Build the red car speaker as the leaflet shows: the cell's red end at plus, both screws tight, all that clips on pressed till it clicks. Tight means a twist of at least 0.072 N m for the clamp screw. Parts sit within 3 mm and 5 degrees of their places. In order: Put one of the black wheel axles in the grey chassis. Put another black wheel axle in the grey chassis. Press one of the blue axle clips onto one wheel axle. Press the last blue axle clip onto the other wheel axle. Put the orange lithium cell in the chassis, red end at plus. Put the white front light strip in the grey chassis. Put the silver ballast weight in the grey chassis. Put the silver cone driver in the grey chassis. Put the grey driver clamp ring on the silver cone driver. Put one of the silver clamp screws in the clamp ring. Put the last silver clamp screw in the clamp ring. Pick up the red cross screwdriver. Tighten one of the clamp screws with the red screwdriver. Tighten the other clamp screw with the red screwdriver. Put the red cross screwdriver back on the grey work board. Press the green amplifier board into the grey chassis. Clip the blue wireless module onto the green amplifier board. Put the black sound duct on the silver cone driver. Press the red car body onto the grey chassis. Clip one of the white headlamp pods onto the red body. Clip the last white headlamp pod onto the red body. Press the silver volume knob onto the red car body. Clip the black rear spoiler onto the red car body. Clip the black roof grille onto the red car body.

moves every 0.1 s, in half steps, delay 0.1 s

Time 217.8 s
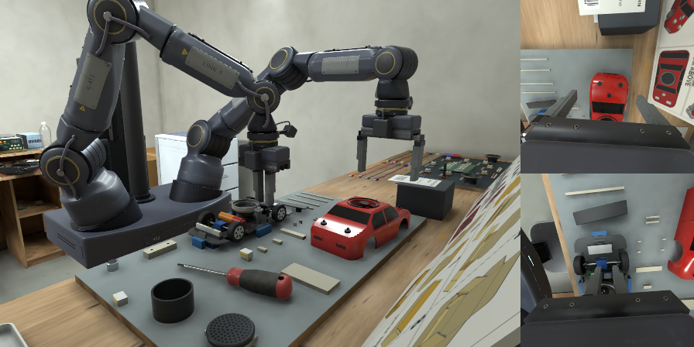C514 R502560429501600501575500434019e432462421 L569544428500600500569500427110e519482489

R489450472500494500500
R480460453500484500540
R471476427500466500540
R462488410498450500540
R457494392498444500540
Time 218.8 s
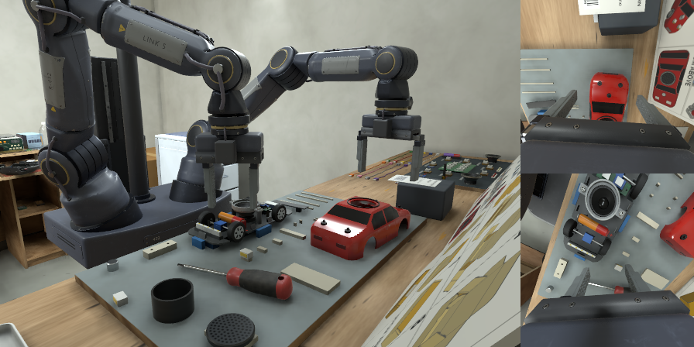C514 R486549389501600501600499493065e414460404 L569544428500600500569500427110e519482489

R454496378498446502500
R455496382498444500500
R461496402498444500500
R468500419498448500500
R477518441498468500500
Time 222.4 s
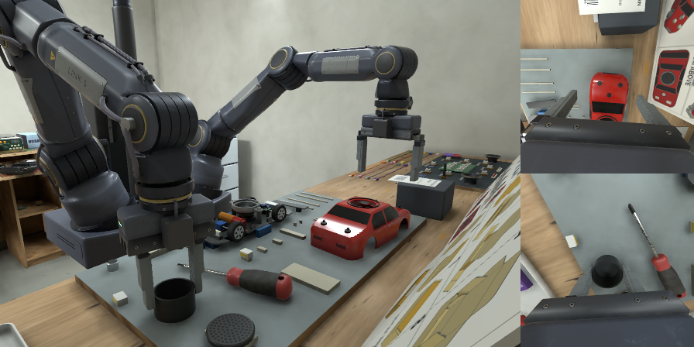C514 R470566348500600500583500555054e411471386 L569544428500600500569500427110e519482489

R498500502500500500490
hold
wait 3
R498476500
R498450500
R500424506
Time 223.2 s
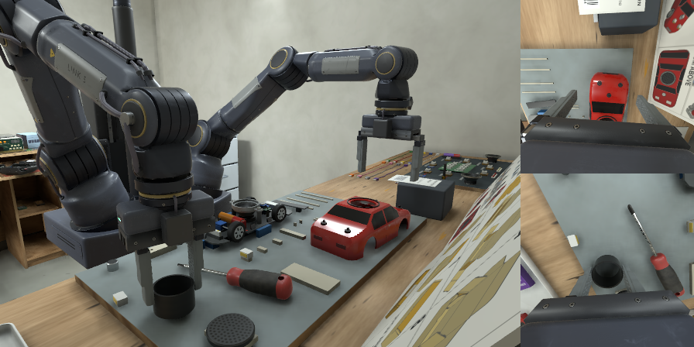C514 R470563348500600500583500555054e411470386 L569544428500600500569500427110e519482489

R503414516
R508426540500498500500
R515452565
R522472591500496500500
R527482609500496500500
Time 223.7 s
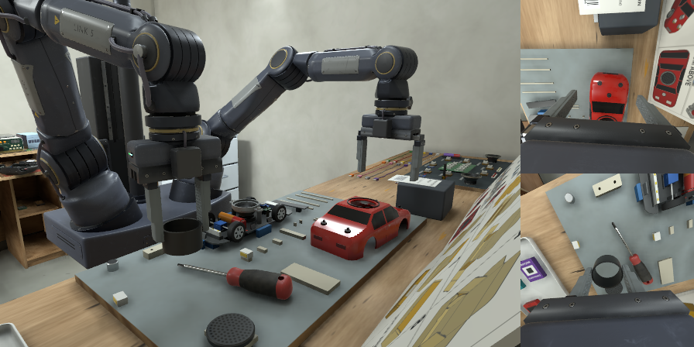C514 R473546359500600499583500556054e406464393 L569544428500600500569500427110e519482489

R529490615500496500500
R531492615502494500500
R534490619502494500500
R533490617500496500500
R533490617500496500500
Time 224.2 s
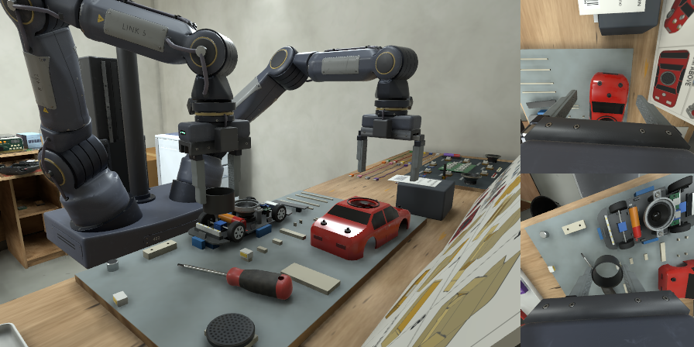C514 R482543389500600500580500560054e408460401 L569544428500600500569500427110e519482489

R531492613500494500500
R529496607
R525502599502496500500
R517518573502496500500
R510536548
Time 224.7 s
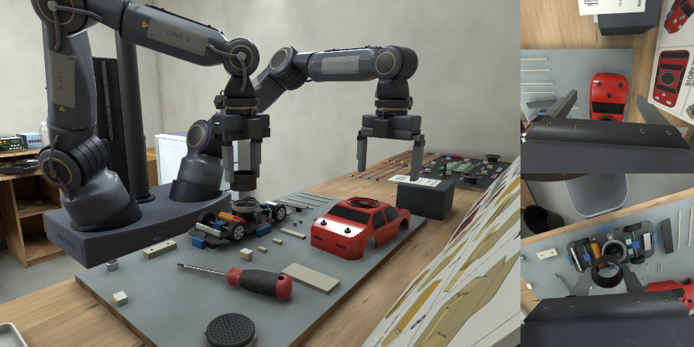C514 R491542418500600500577500564054e416459409 L569544428500600500569500427110e519482489

R505542520e524510495
R500536506e516510491
R496522500
hold
R496500498
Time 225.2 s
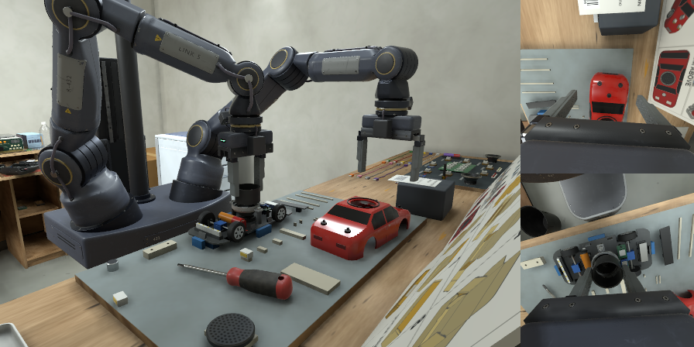C514 R492551422500600500577500564054e421461409 L569544428500600500569500427110e519482489

hold
hold
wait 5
R496502500
R494504500
R492506500
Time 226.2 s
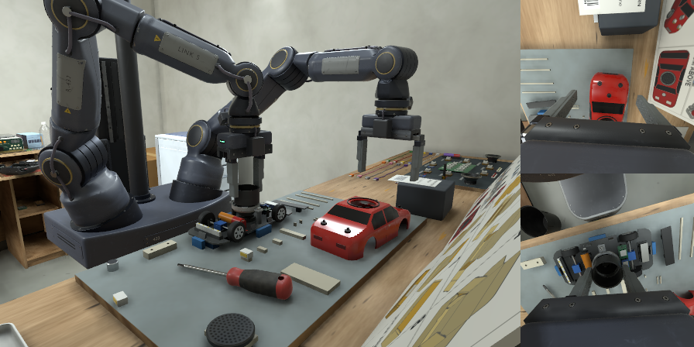C514 R491552421500600500577500564054e421461409 L569544428500600500569500427110e519482489

R496506502
R498506502
R498506500
R498504500
hold
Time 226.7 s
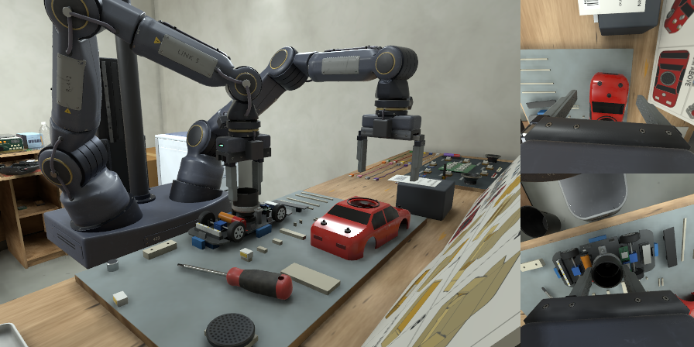C514 R491554421500600500577500564054e421461409 L569544428500600500569500427110e519482489

hold
R498500500500500500514
R498500500500500500506
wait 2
R496486500 L490496492
R496464500 L477492479
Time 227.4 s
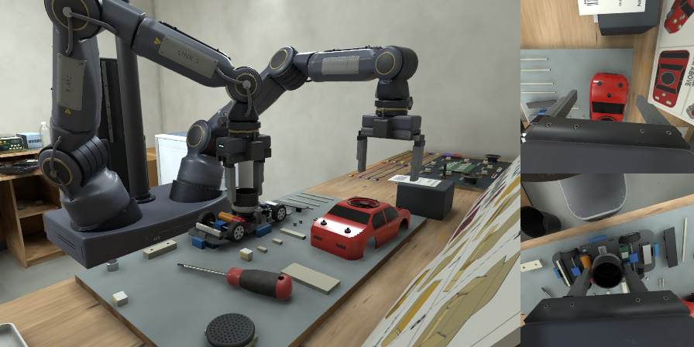C514 R491554421500600500577500564060e421461409 L569544428500600500569500427110e519482489

R490448490 L462486460
R479446471 L447482442
R463462444500500500465 L443482435
R450484416 L445484434
R439498399 L456500448
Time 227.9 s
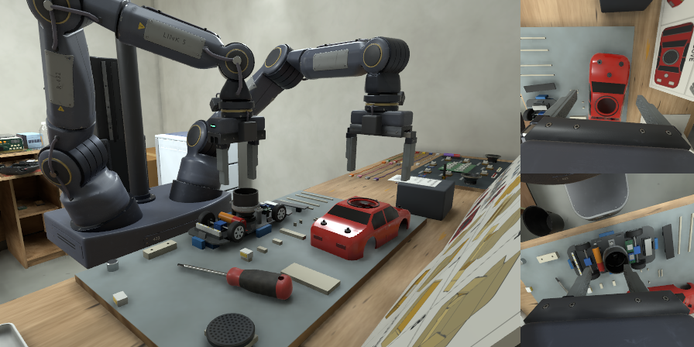C514 R487543415500600500577500564060e413458408 L558541417500600500569500427110e515482482

R437500395 L470522467
R435502395 L483534485
R435504393500498500500 L492534494
R437502399 L496524500
R439496399
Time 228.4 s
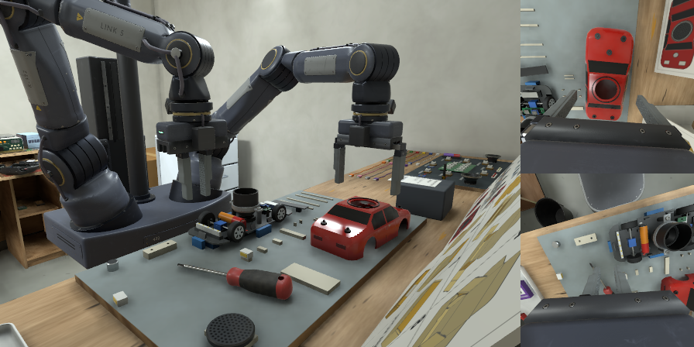C514 R470543387501600501576499565025e397458404 L551546408500600500569500427110e513483477

R439496395 L498502502
R443500397
R450510404
R458524424498498500500
R470546451
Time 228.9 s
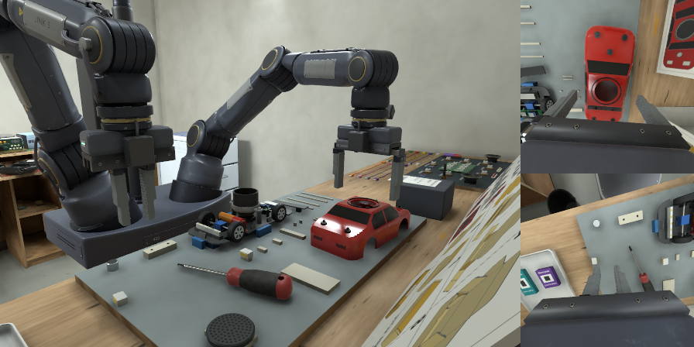C514 R454544360501600501576499565025e392459400 L551548408500600500569500427110e513483477

R483574475
R494578492
R498564500
R498538502
R498516502
